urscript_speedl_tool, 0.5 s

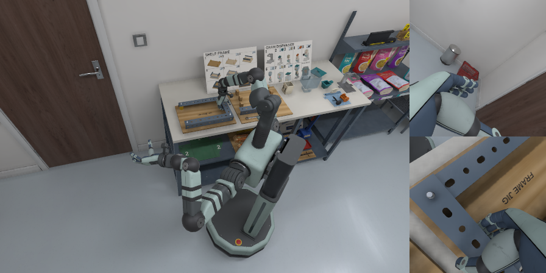R 200 1201 1272, 61 77 16, -74 63 -22, 42, tips 12 11 104, 18 66 105, 4 65 105, -10 64 102. L -250 899 665, -56 5 82, 77 -34 54, 81, tips 13 10 103, 18 -89 104, 3 -89 105, -11 -90 102. Base. Camera 2081, 3 77 64, 100 -4 0

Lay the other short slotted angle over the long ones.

speedl(in_tool([0.002, -0.011, -0.078, 0.00, 0.00, 0.00]), a=5) # right
rq_move(129) # right
set_thumb([0.000, 0.000, 0.000]) # right
set_index([0.000, 0.000, 0.000]) # right
set_middle([0.000, 0.000, 0.000]) # right
set_ring([0.000, 0.002, 0.000]) # right
speedl(in_tool([0.000, 0.000, 0.000, 0.00, 0.00, 0.00]), a=5) # left
rq_move(0) # left
set_thumb([0.000, 0.000, 0.000]) # left
set_index([0.000, 0.000, 0.000]) # left
set_middle([0.000, 0.000, 0.000]) # left
set_ring([0.000, 0.000, 0.000]) # left
set_base([0.000, 0.000, 0.000])
